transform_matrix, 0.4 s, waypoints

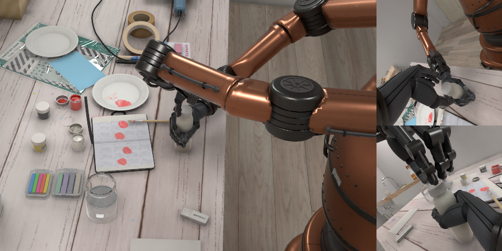R 544 -20 67, -8 98 -18, 100 8 0, 0, tips 15 35 100, 17 43 103, 5 37 100, -10 39 100. L 547 -53 146, 0 -1 -100, 50 86 -1, 46, tips 13 -10 104, 18 -68 105, 3 -68 105, -11 -69 102. Camera 538 1021 1111, 0 -72 -69, -100 -6 6
right matrix: -0.014 0.997 -0.078 0.544 0.184 0.079 0.980 -0.020 0.983 -0.001 -0.185 0.067; gripper: 0.000; thumb: 0.015 0.035 0.100; index: 0.017 0.043 0.103; middle: 0.005 0.037 0.100; ring: -0.010 0.039 0.100
left matrix: -0.865 0.502 -0.002 0.547 0.502 0.865 -0.006 -0.053 -0.001 -0.007 -1.000 0.146; gripper: 0.046; thumb: 0.013 -0.010 0.104; index: 0.018 -0.068 0.105; middle: 0.003 -0.068 0.105; ring: -0.011 -0.069 0.102

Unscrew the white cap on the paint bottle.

right matrix: -0.005 0.997 -0.078 0.544 0.178 0.078 0.981 -0.021 0.984 -0.009 -0.178 0.063; thumb: 0.016 0.061 0.087; index: 0.017 0.025 0.093; middle: 0.004 0.035 0.099; ring: -0.009 0.035 0.098
left matrix: -0.865 0.502 -0.003 0.546 0.502 0.865 -0.006 -0.055 0.000 -0.007 -1.000 0.127; gripper: 0.014; thumb: 0.014 -0.032 0.101; index: 0.018 -0.054 0.104; middle: 0.003 -0.059 0.104; ring: -0.010 -0.059 0.102
